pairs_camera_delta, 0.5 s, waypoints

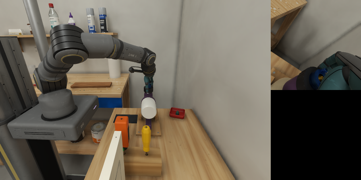R 73 -8 745, 2 93 37, 30 -36 88, 42, tips 14 12 105, 12 67 105, 1 65 105. Base. Camera 486, -2 -92 -38

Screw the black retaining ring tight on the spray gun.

position x=-1 y=+0 z=+1 rotation rx=+2.1 ry=+56.0 rz=+22.8 grip=-15 thumb thumb_x=+5 thumb_y=+49 thumb_z=-23 index index_x=+5 index_y=-34 index_z=-11 middle middle_x=+2 middle_y=-18 middle_z=-6 | base forward=+0 left=+0 turn_left=+0.0
